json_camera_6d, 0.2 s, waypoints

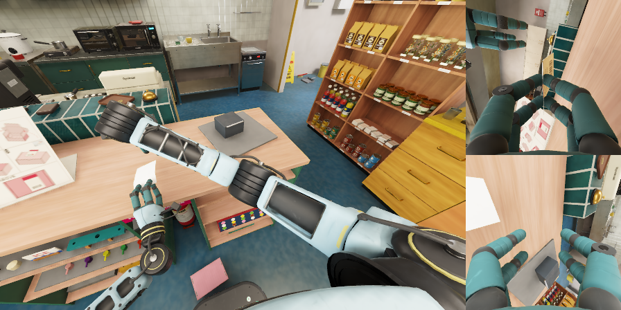R -274 -67 529, -22 -1 97, -21 -98 -6, 47, tips 19 -31 131, 19 31 131, -19 31 131, -19 -32 131. L -286 103 509, -43 -75 51, 11 51 85, 0, tips 19 5 130, 19 -7 130, -19 -5 130, -19 6 130. Base. Head -20 45. Camera 1386, 0 -71 -71
{"right": {"position": [-0.274, -0.067, 0.529], "rotation": [-0.953, 0.214, -0.215, -0.207, -0.977, -0.056], "gripper": 0.047, "thumb": [0.019, -0.031, 0.131], "index": [0.019, 0.031, 0.131], "middle": [-0.019, 0.031, 0.131], "ring": [-0.019, -0.032, 0.131]}, "left": {"position": [-0.286, 0.103, 0.509], "rotation": [0.898, -0.419, 0.133, 0.113, 0.512, 0.852], "gripper": 0.000, "thumb": [0.019, 0.005, 0.130], "index": [0.019, -0.007, 0.130], "middle": [-0.019, -0.005, 0.130], "ring": [-0.019, 0.006, 0.130]}, "base": [0.000, 0.000, 0.000], "head": [-0.343, 0.786]}

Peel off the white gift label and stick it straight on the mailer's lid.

{"right": {"position": [-0.244, -0.032, 0.494], "rotation": [-0.948, 0.226, -0.224, -0.284, -0.918, 0.277], "gripper": 0.047, "thumb": [0.019, -0.032, 0.131], "index": [0.019, 0.032, 0.131], "middle": [-0.019, 0.032, 0.131], "ring": [-0.019, -0.031, 0.131]}, "left": {"position": [-0.356, 0.138, 0.474], "rotation": [0.899, -0.417, 0.131, 0.113, 0.512, 0.851], "gripper": 0.000, "thumb": [0.019, -0.005, 0.126], "index": [0.019, 0.008, 0.123], "middle": [-0.019, 0.010, 0.123], "ring": [-0.019, -0.008, 0.123]}, "base": [0.000, 0.000, 0.000], "head": [-0.332, 0.784]}
